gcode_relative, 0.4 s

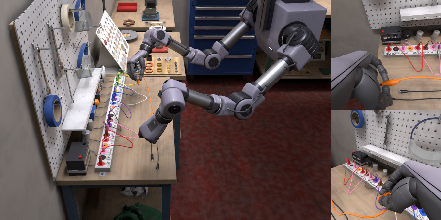R 667 -92 196, -4 50 -87, 98 19 6, 3, tips 15 37 124, 21 53 125, 5 56 125, -12 42 56, -28 39 51. L 654 329 166, -18 -44 -88, -93 -22 30, 1, tips 15 -34 108, 22 -56 109, 5 -45 63, -12 -43 56, -28 -40 51. Base. Camera 778 1375 1000, -14 -82 -56, -99 16 0

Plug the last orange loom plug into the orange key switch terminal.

T1 G91 G1 X-0.3 Y-0.1 Z0.4 A0.0 B0.0 C0.0 S0.0
T2 G91 G1 X0.0 Y0.0 Z0.0 A0.0 B0.0 C0.0 S0.0
M100 (base) 43.7 117.0 0.5
